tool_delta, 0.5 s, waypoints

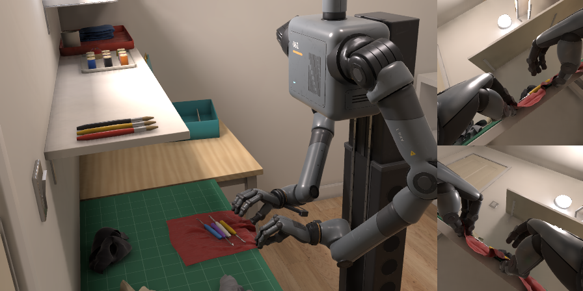R 35 777 1306, -73 44 -52, -36 -90 -25, 40, tips 17 19 124, 26 75 125, 6 76 125, -15 74 121. L 74 790 1198, -85 53 -4, 52 85 4, 0, tips 14 -39 124, 24 -49 124, 6 -48 125, -13 -48 121. Base. Camera 1581, -2 38 93, 100 6 0

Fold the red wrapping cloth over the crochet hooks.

R481494494502498501497t500501500i500498500m500498500r500500500 L500500500t505476491i499513495m500507497r500499500 B500500500
